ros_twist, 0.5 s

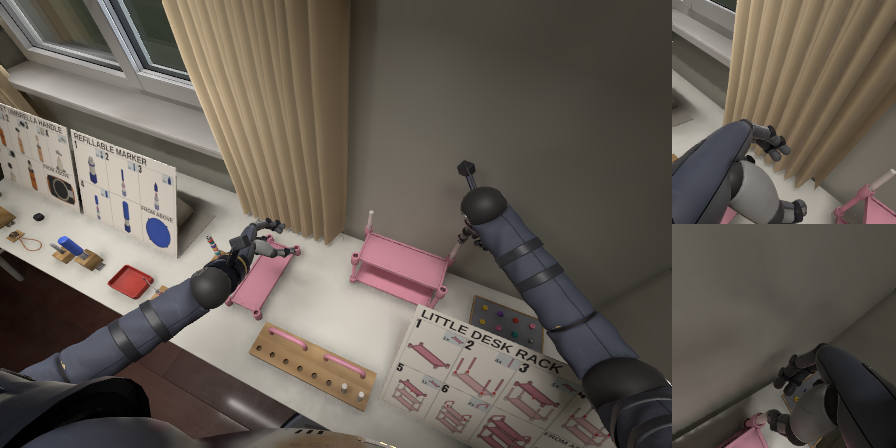R 577 -234 241, 15 20 -97, 34 -93 -14, 24, tips 15 27 124, 24 66 125, 6 66 125, -10 40 66, -21 39 59. L 494 204 247, 50 -65 -57, -80 -60 0, 55, tips 15 -12 125, 24 -82 125, 6 -82 125, -10 -40 66, -21 -39 60. Base. Camera 123 13 846, 59 10 -80, 18 -98 0

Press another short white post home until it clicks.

right_twist: {linear: {x: 0.000, y: 0.000, z: -0.021}, angular: {x: 0.00, y: 0.00, z: 0.00}}
right_gripper: {position: 0.023}
right_thumb: {thumb_x: 0.000, thumb_y: 0.000, thumb_z: 0.000}
right_index: {index_x: 0.000, index_y: 0.000, index_z: 0.000}
right_middle: {middle_x: 0.000, middle_y: 0.000, middle_z: 0.000}
right_ring: {ring_x: 0.000, ring_y: 0.000, ring_z: 0.000}
right_little: {little_x: 0.000, little_y: 0.000, little_z: 0.000}
left_twist: {linear: {x: 0.000, y: 0.000, z: 0.000}, angular: {x: 0.00, y: 0.00, z: 0.00}}
left_gripper: {position: 0.055}
left_thumb: {thumb_x: 0.000, thumb_y: 0.000, thumb_z: 0.000}
left_index: {index_x: 0.000, index_y: 0.000, index_z: 0.000}
left_middle: {middle_x: 0.000, middle_y: 0.000, middle_z: 0.000}
left_ring: {ring_x: 0.000, ring_y: 0.000, ring_z: 0.000}
left_little: {little_x: 0.000, little_y: 0.000, little_z: 0.000}
cmd_vel: {linear: {x: 0.000, y: 0.000}, angular: {z: 0.000}}
